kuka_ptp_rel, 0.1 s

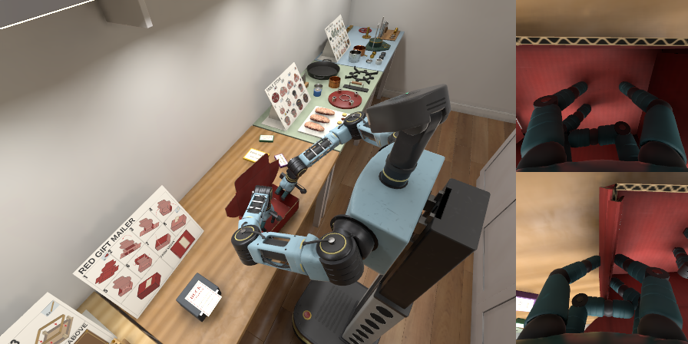R joints 66 39 -100 101 51 -61 -16, 468 -125 54, 27 6 -96, 0 100 7, 14, tips 18 -7 128, 19 23 131, -19 18 128, -19 26 86. L joints 63 17 -97 77 67 -70 -27, 452 44 18, 0 -1 -100, 3 100 -1, 42, tips 19 31 132, 19 -27 132, -19 -24 132, -19 -27 85. Torso joints 767. Base. Camera 21 534 1059, 46 -51 -73, -78 -62 -7

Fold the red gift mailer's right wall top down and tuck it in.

R: PTP_REL {A1 0.10, A2 -1.14, A3 -0.29, A4 -0.61, A5 -0.42, A6 -1.62, A7 0.77}
R: GRIP(0.0)
L: GRIP(38.3)
